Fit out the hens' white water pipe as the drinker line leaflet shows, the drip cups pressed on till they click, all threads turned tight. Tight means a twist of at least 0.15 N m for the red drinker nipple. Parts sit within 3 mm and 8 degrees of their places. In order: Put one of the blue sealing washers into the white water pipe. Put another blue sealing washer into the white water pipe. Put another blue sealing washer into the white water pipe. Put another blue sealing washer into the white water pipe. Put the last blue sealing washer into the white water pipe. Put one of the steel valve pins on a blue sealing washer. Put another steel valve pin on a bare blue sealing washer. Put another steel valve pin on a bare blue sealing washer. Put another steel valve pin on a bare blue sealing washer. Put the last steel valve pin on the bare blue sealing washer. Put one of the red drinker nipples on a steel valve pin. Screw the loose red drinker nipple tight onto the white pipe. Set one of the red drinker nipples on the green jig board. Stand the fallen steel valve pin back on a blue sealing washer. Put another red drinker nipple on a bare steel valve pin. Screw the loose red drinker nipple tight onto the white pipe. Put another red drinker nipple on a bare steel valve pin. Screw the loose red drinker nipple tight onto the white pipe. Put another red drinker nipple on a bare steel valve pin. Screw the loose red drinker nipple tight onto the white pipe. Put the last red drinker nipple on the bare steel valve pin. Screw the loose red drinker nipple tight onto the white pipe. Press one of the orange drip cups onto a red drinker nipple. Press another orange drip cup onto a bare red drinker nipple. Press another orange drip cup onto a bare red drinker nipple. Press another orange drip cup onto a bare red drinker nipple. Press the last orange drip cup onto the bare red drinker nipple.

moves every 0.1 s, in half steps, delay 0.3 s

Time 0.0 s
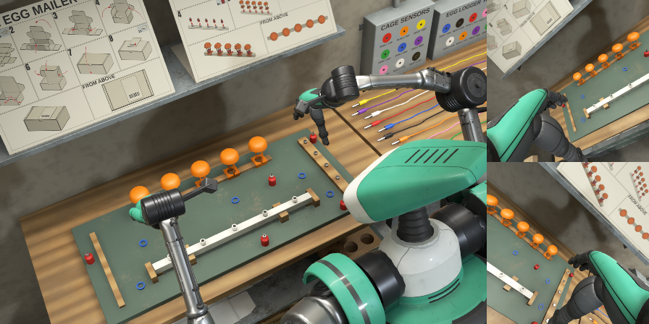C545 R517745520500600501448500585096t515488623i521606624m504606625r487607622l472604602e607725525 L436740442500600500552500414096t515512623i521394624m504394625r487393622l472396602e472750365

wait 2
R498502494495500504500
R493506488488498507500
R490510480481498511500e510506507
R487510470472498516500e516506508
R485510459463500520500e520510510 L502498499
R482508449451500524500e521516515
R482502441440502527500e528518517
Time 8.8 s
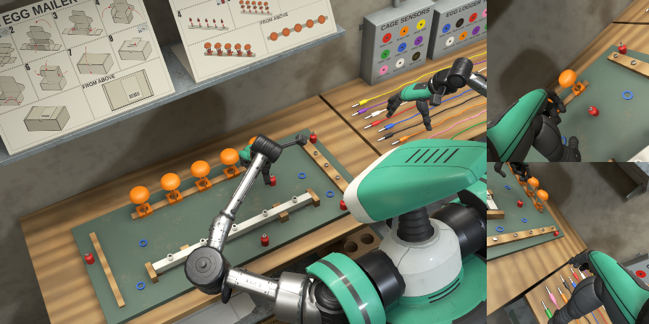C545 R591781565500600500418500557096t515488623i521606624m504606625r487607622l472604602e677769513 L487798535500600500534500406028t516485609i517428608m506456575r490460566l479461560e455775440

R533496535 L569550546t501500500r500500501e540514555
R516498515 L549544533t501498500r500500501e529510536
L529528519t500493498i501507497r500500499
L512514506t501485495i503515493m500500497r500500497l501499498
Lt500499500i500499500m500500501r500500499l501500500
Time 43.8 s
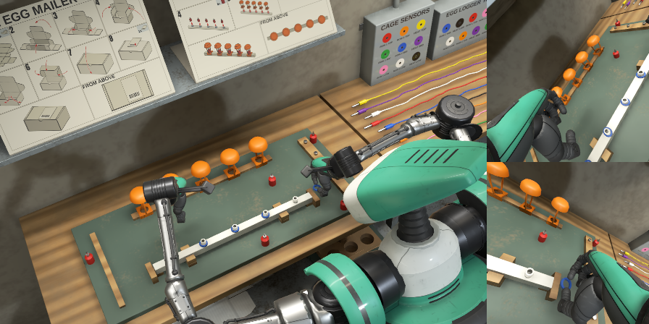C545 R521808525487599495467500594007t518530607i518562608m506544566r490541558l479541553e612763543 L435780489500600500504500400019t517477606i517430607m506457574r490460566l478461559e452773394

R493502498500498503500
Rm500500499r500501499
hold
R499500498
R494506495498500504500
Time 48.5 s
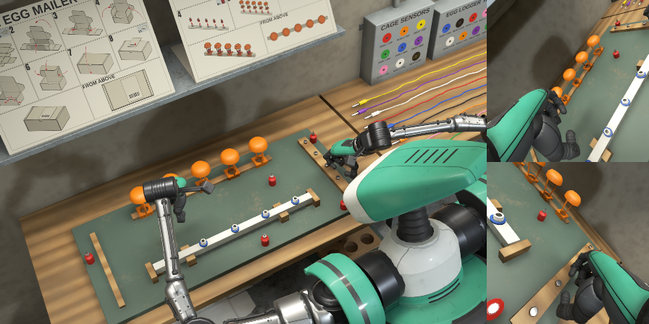C545 R540813544500600500426500567015t517526607i517568608m506544574r490540566l478539560e645769539 L435780489500600500504500400019t517477606i517430607m506457574r490460566l478461559e452773395

Rt500498499i500498499
Rt500502498i500496498m500500498r500500499l501500499
R499502498t500500499i500499500m499500500r500501500l501500500
R494512492t500503499i500498499m500500499r500500499l500500499
R490522487t500501501i499502501m500500501r500500501l500500501
R492524489i500502500
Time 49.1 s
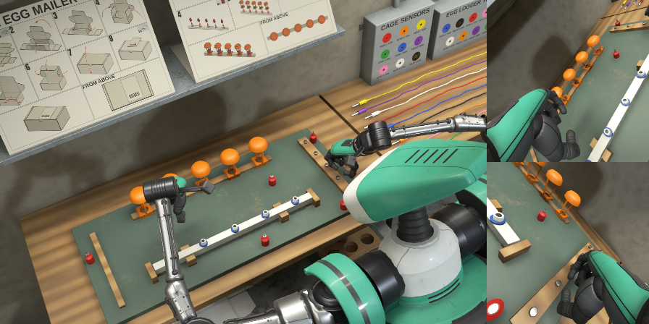C545 R540813544500600500426500567009t517529605i518562607m506544573r490540566l479539559e645769539 L435780489500600500504500400019t517477606i517430607m506457574r490460566l478461559e452773395

R496520495
R499512498
hold
hold
Rt500501500
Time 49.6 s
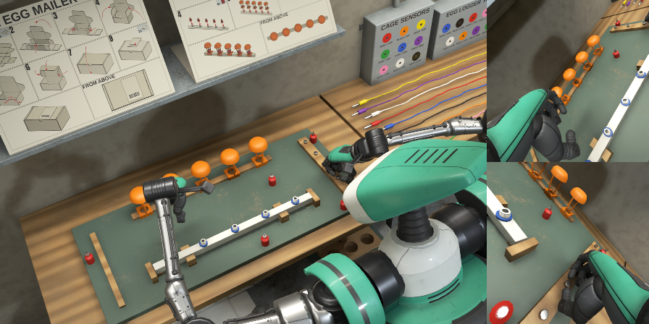C545 R539818542500600500426500567008t517531606i518564607m506544574r490540566l479539560e643770539 L435780489500600500504500400019t517477606i517430607m506457574r490460566l478461559e452773395

Rt500505500i500496500
Ri500496501
hold
Ri500496500
Rt500499500i500495500
Rt500497500i500499500
Rt500500499i500498499m500500499r500500499l500500499
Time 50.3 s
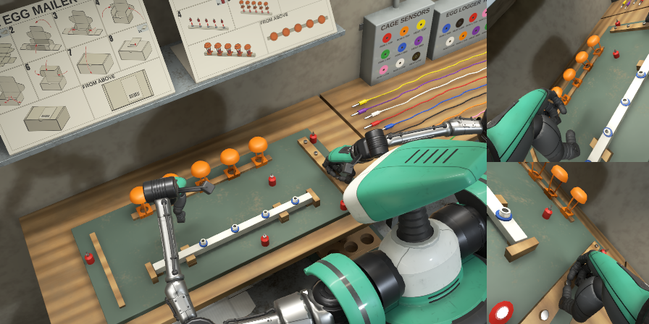C545 R539818543500600500426500567002t517535606i518560608m506544574r490540566l479539560e643770540 L435780489500600500504500400019t517477606i517430607m506457574r490460566l478461559e452773395

Rt501504497i501497498m500500497r500500497l500500497
Rt501505497i501495497l501500497
Rm500500497r500500497
R502494499t501505499i501495498m500500497r500500497l501501497
R502486499t500505499m500500497r500500497
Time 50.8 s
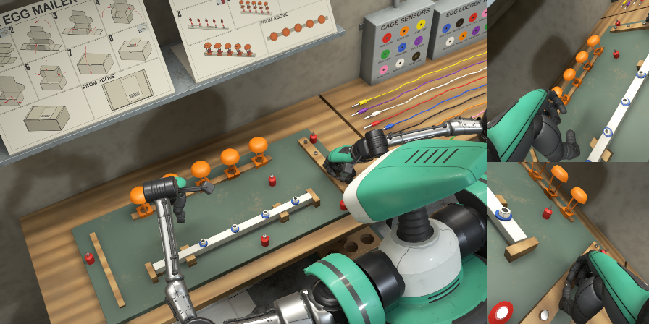C545 R539818543500600500426500567002t517534606i518558607m506544573r490540565l479539559e643770540 L435780489500600500504500400019t517477606i517430607m506457574r490460566l478461559e452773395

R492472493m500500497r500500497
R479462485497500500500t500505498i501494497m500500497r500500497l500500498
R457458472492500499500
R437460459484500499500m500500497r500501497l500500498e429478518
R424464452477500499500e415478516
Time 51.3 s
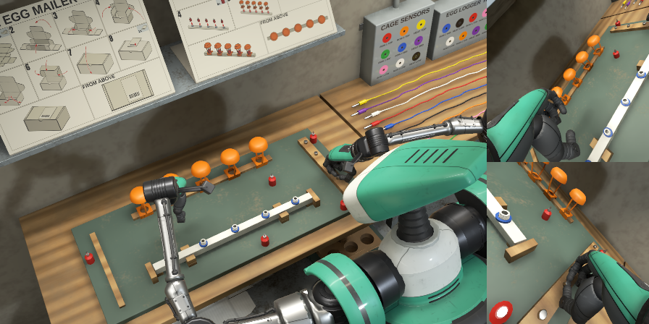C545 R538816542500600500426500567000t517535606i519558607m506544568r490540561l479540555e642770540 L435780489500600500504500400019t517477606i517430607m506457574r490460566l478461559e452773395

R420468450473500500500e411484511
R419472448473500500500m500501498r499501499l500501499e413490507
R422476448474500499500e414492501
R437486459482500499500e432496498
R459498471488500501500r500501499l500501499e459502498
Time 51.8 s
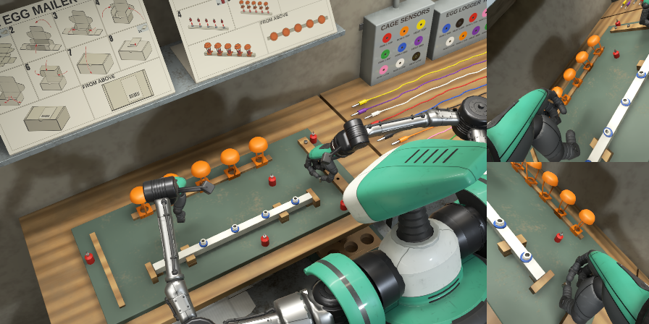C545 R523806531501599485426511566000t517535606i519557607m506544564r490541557l479540552e624765543 L435780489500600500504500400019t517477606i517430607m506457574r490460566l478461559e452773394

R479506485e479502498
Re494502499
R500500500
hold
hold
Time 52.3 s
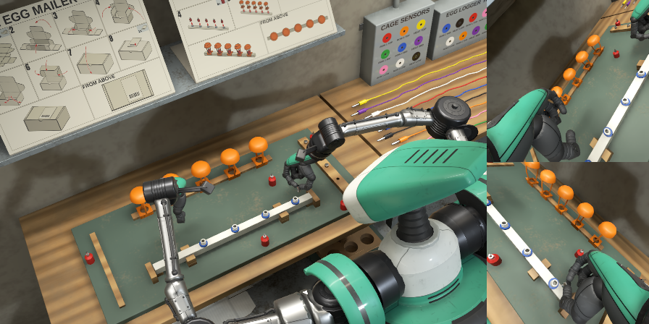C545 R509804522502596471426521564001t517535606i519557607m506545563r490542556l478542551e609764543 L435780489500600500504500400019t517477606i517430607m506457574r490460566l478461559e452773394

R497502492500500503500
R491506482500502507500
R489510478502502509500
R492512486500502507500
R496510495
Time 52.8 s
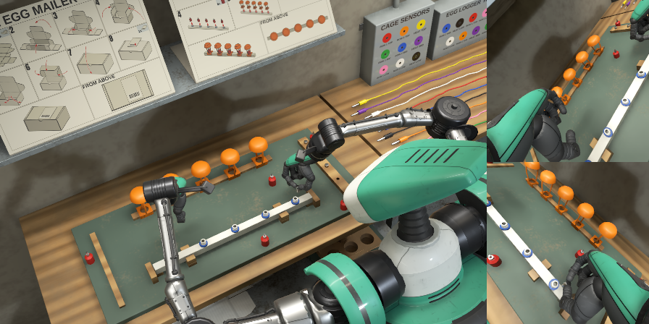C545 R508804521501596471426520564001t517535606i519557607m506545563r490542556l478542551e609764543 L435780489500600500504500400019t517477606i517430607m506457574r490460566l478461559e452772394

R500508503500502503500
R501506504503500500500
R501504504506500501500
R500504497520500500500
R501506492536500501500
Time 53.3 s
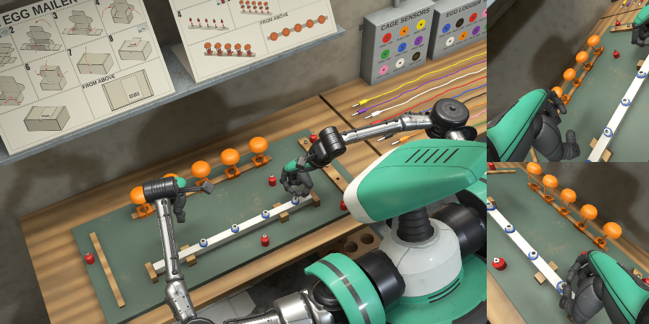C545 R507807518495596471426516565001t517535606i519557607m506545563r490542556l478542551e609766543 L435780489500600500504500400019t517477606i517430607m506457574r490460566l478461559e452772394

R500510487538498501500
R500510490534498502500
R501508494521500502500e484484495
R500504497510500500500
hold
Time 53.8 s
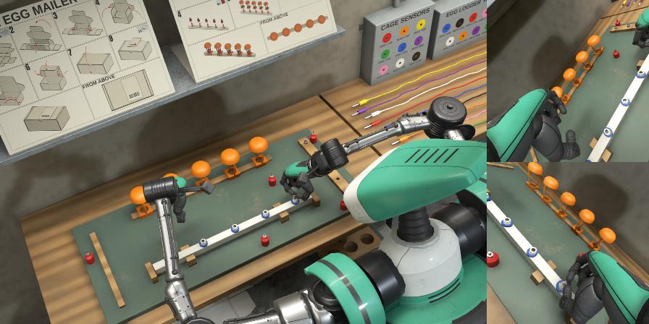C545 R507809518494599491425502566001t517535606i519557607m506545563r490542556l478542551e607764543 L435780489500600500504500400019t517477606i517430607m506457574r490460566l478461559e452772394

hold
Rt501505498r500501500 L519504506t500499500i500501500
R500502500t500502499i500497499 L541508515500498500500t500495500i500505500
Rt500499500i500501500r500499500 L566514526500496500500
R501500502r500499500 L585518534502494499500i501505500
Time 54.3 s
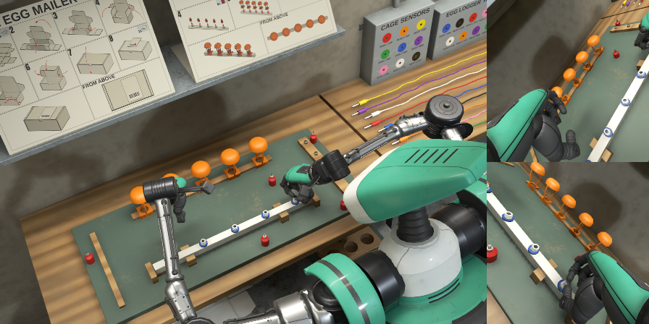C545 R507810518494600501425495566001t517535606i519557607m506545563r490542556l478542551e605762542 L435780489500600500504500400019t517477606i517430607m506457574r490460566l478461559e452773394

R503492500t500498500i500502500 L597520537502492499500
R505484504t500497501i500502500 L599520536500492500500t500499500e495500526
R526474515t500496500i500504500 L600520538500492500500t501498500
R554470532i499505500m500499502r500500502l500499501 L600520538500492500500t501500500
R579468546500498500500t500498500m500499506r500499504l500498504 L603522538500492500500t500500499i500503499m500500499r500500499l501500499
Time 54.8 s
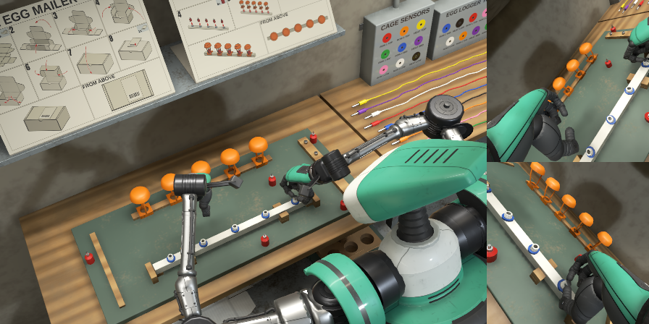C545 R507810518494600500425495566003t517534606i519559608m506545563r490542556l478542551e605762542 L453784496500600500508500400011t517472606i518435607m506457574r490460566l478461559e451774397

R590470555r500497504l500499503e609498496 L600522538500492500500t500499500i500501500m500500501r500500499l501500500
R596472559500498497500m500500506r500499506l501499505 L600524538502492499500t500498500i500501500m499500500
R597472560500498497500m500500506 L599524536502490499500t500499501i500499501m500500501r500500501l500500501
R596474559500496497500l500500503 L600524538500490500500e509504593
R596474559m500500503r500500502l500500502 L600524538500492500500e516500595
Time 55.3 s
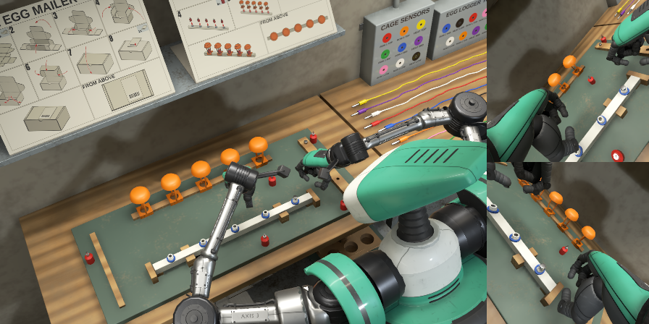C545 R521803527494600500424495565009t517530606i518564608m506544568r490540559l478540554e623761543 L478790505500600500515500401009t517471606i518437607m506457573r490460566l479461559e450776410

R596474559499498498500r500500502l500500502 L600524538500492500500e523500598
R596472559500498497500r500500502 L599524536500492500500r500500499
R596474559499496496500 L599526536501492502500
R596474559l501499501 L599528536503492500500
R597476560500496497500 L599530536502492499500
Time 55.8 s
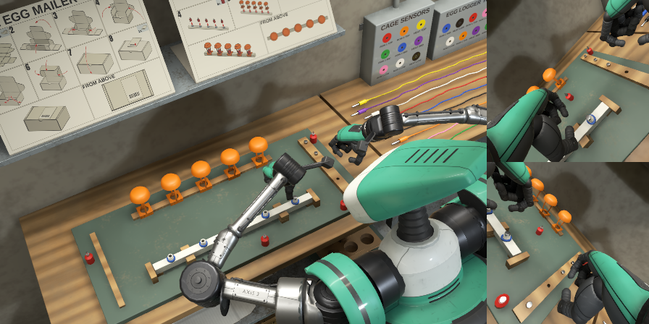C545 R546796543495600500423496564009t517530606i518565608m506544574r490540565l478540558e651764535 L504796515500600500523500403008t517470607i518437608m506457574r490460567l479461560e453777433

R597476560 L597532537500492500500e561502586
R596476559500498497500 L595536534500492500500e566500578
R597474557500498497500 L588538532
R597476557500496497500 L564540522502496499500
R596476559 L538534514
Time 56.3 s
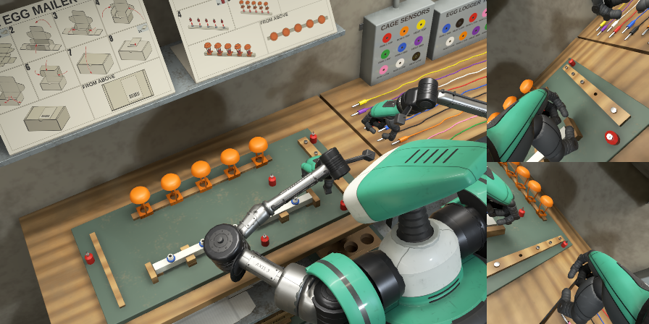C545 R570790558497600500421498561009t517530606i518565608m506544574r490540566l479539560e670768522 L529804524500600500530500405008t517470607i518437608m506457574r490460566l479461560e466778458

R593476558500498497500 L516520505
R589476556500498497500 L506508501500500500500
R575480544
R554486532
R529492519
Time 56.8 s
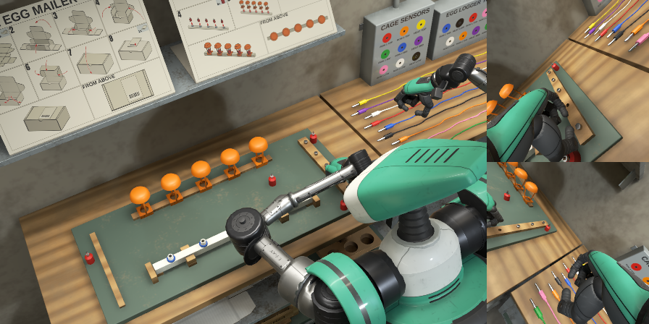C545 R595783574499600500420499560009t517530606i518565608m506544574r490540566l479539560e677770513 L544813529500600500533500406008t517470607i518437608m506457574r490460566l479461560e476781469

R509496506
hold
hold
L508512494
R500500500500498500500 L514524492
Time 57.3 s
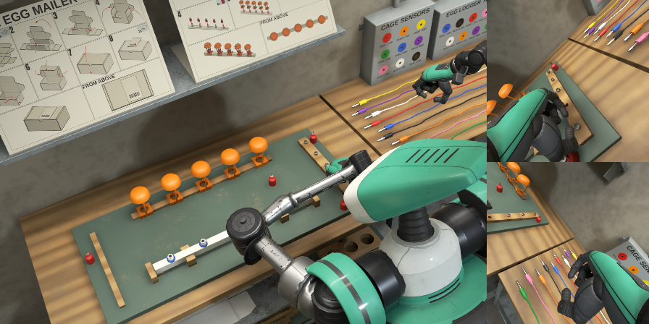C545 R607780581500600500419500559009t517530606i518565608m506544574r490540566l479539560e678770512 L544813530500600500533500406008t517470607i518437608m506457574r490460566l479461560e476781469

L512526493
R500500500500500500500 L505520496
L502512499
hold
hold
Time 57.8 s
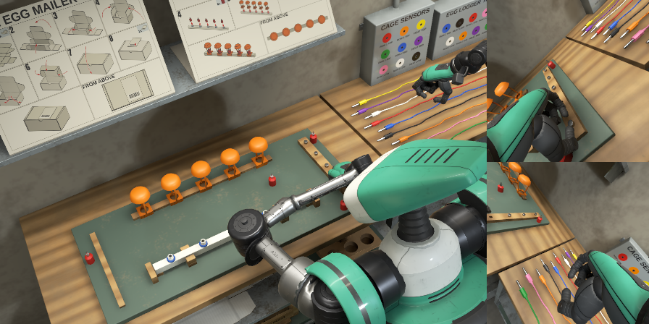C545 R607780581500600500419500558009t517530606i518565608m506544574r490540566l479539560e678770512 L546817528500600500533500406008t517470607i518437608m506457574r490460566l479461560e477783469

hold
Lt500498500i500502500
Lt500495500i500505500
hold
Li500505500
Lt500499500i500505500
Lt500503499i500501500
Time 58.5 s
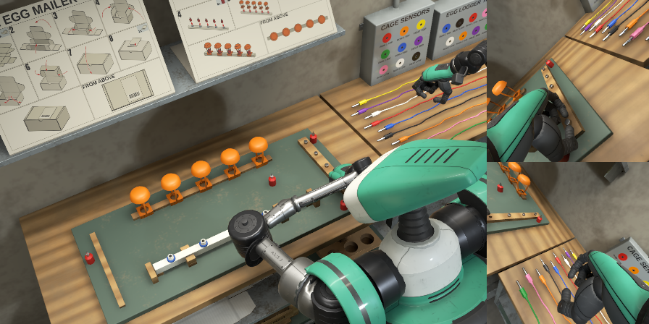C545 R607780581500600500419500559009t517530606i518565608m506544574r490540566l479539560e678770512 L546818528500600500533500406005t517468607i518438608m506457574r490460566l479461560e477783469

Lt500500498i500502498m500500499r500500499l500500499
Lt501496497i501503497m500500497r500500497l501500497
Lt501494498i501504498
L500492500m500500497r500500497l501499497
L499482498t501495499i501505499m500500497r500500497l501500497
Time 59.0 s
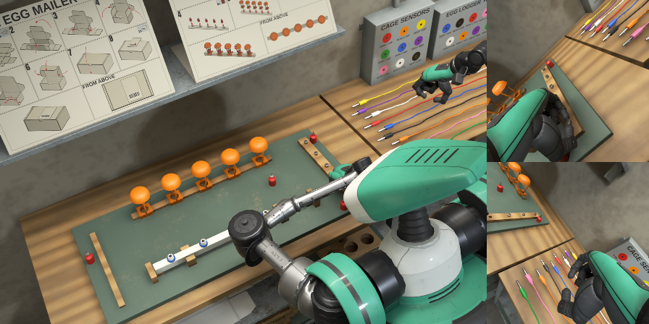C545 R607780581500600500419500559009t517530606i518565608m506544574r490540566l479539560e678770512 L546818528500600500533500406003t517468606i518442607m507457574r490460566l479461560e477783469

L492468496m500500497l501500498
L480456493t501494498i501506498m500500497r500500497l500500498e484476492
L454452485498500497500t500494497m500500497l500500498
L425454476496500491500
L406462467494500489500m500500497r500499497l500499498
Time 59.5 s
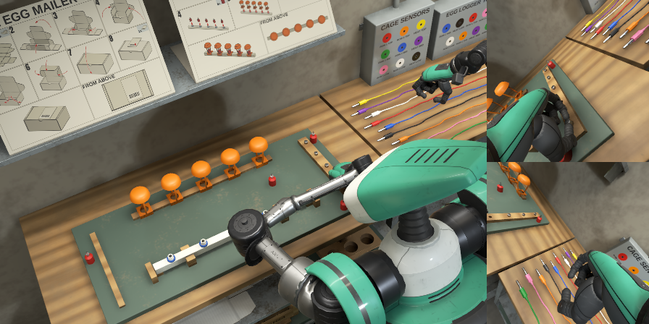C545 R607780581500600500419500559009t517530606i518565608m506544574r490540566l479539560e678770512 L546815528500600500533500406001t518465606i519443608m507457569r490460561l479461555e477782469

L399472465494500489500
L399476465493500488500e438502409
L399478465493500488500i501506497m500499498r500499499l500499499e444500404
L399478465493500488500e454500405
L399480465492500486500e463500406
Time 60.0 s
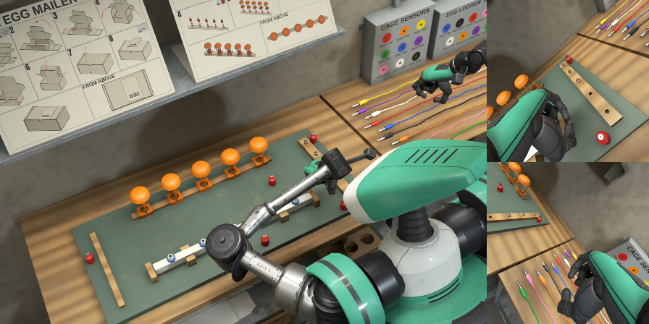C545 R607780581500600500419500559009t517530606i518565608m506544574r490540566l479539560e678770512 L527805522507600497533495406000t517465606i519443608m507456565r490459557l479460552e463780455

L397480465492500486500t501494497m500499499r499499499l500499499
L398484463493500488500
L401492467494500489500
L406506467494500489500
L431522477
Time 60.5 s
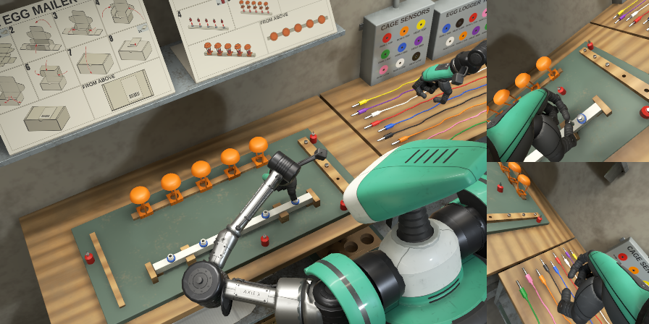C545 R607781581500600500419500559009t517530606i518565608m506544574r490540566l479539560e678770512 L502799513519598491532485406001t517465606i520443608m507455563r490458556l478459551e452780430

L462534486498500497500
L486528495
hold
hold
hold
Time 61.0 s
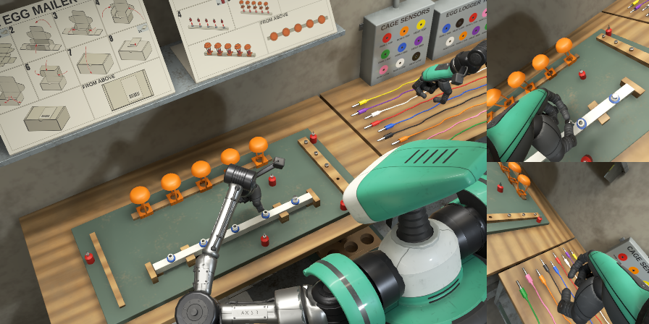C545 R607780581500600500419500559009t517530606i518565608m506544574r490540566l479539560e678770512 L482802506526596488531480407001t518465606i520443608m507455562r490458556l478458550e450781414

hold
L514504502503498500500
L528508504507498502500
L525510504507498502500
L515510504505500504500
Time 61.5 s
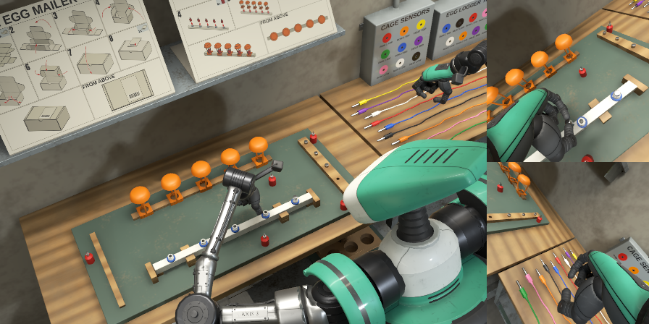C545 R607780581500600500419500559009t517530606i518565608m506544574r490540566l479539560e678770512 L482804506526596488531480407001t518465606i520443608m507455562r490458556l478458550e450782413

L504510502
L498508501
L496506501501500502500
L496504501505500506500
L502504499511500522500
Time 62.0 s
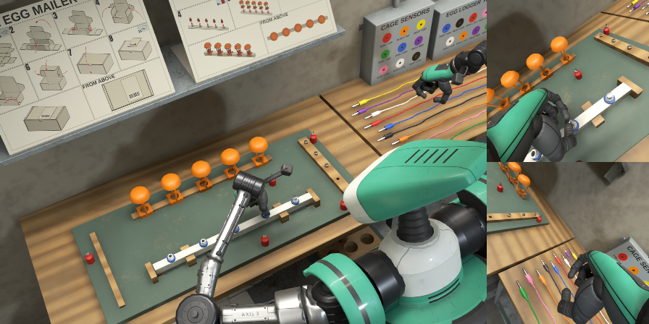C545 R607780581500600500419500559009t517530606i518565608m506544574r490540566l479539560e678770512 L486806507524597492532484407001t518465606i520443608m507455562r490458556l478458550e450783413

L508504497515500534500
L509508496516500535500t502494498i500507496r500499500e500494493
L508510497513500528500
L503506498508500517500
hold
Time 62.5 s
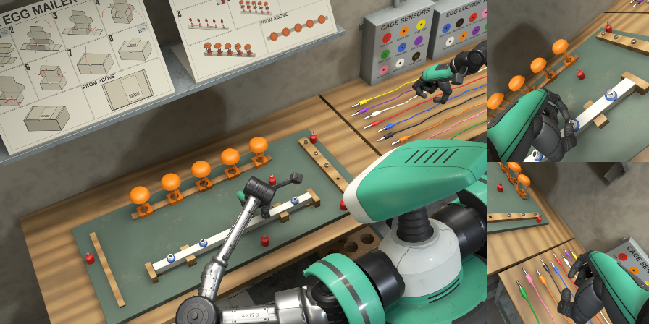C545 R607780581500600500419500559009t517530606i518565608m506544574r490540566l479539560e678770512 L486808507508600500533497406001t518465606i519443608m507455562r490458556l478458550e450783412

hold
L500502500t500495498i501505497
Lt500498499i500502499
Lt500501500i500499500
L500498500t500502500i500499500
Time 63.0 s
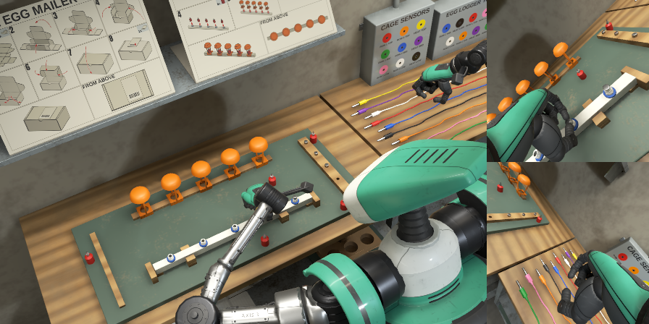C545 R607780581500600500419500559009t517530606i518565608m506544574r490540566l479539560e678770512 L486809507498600505533505406001t519466607i519444608m507455562r490457556l478458550e450783411

L500492500t500503500i500498500
L501486502i499498500
L514472515t500505500i499493499m500501502r500501501l500501501
L531464532t499503500i499494500m500501505r500500503l501503503
L553470555499500498500t499501500m500501506r500501504l500501504
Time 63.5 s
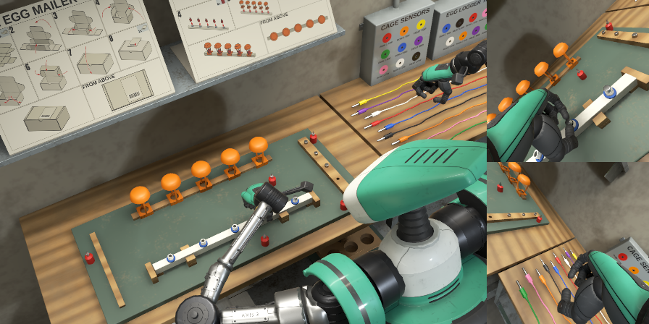C545 R607780581500600500419500559009t517530606i518565608m506544574r490540566l479539560e678770512 L486809507498600505533505406005t519468606i518442608m507455562r490457556l478458550e450783411

L568488574m500500506r500503504l501502504
L576500583497500500500m500500506r500502506l501501505e533502622
L576506583m500500505e540498615
L578508582499500498500r500500504l500499503e549496606
L576510583l500500502
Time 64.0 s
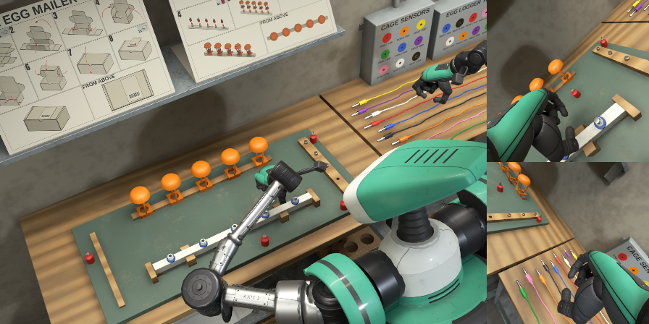C545 R607780581500600500419500559009t517530606i518565608m506544574r490540566l479539560e678770512 L497803519499600504533504406010t518471606i517435608m507456569r490460561l478461555e452783430

L576508583499500498500m500500501
L575512581r500500501
L575518581499498498500
L569524576e568494564
L550532555
